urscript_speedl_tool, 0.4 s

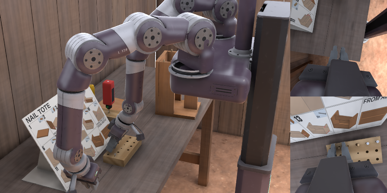R -135 852 1360, -40 90 16, 37 0 93, 21. L -167 774 1016, 18 85 49, 93 1 -36, 13. Base. Camera 1663, 0 42 91, 100 0 0

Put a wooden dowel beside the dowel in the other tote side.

speedl(in_tool([-0.001, 0.002, 0.001, 0.00, 0.00, 0.00]), a=5) # right
rq_move(197) # right
speedl(in_tool([0.000, 0.000, 0.000, 0.00, 0.00, 0.00]), a=5) # left
rq_move(221) # left
set_base([0.000, 0.000, 0.000])
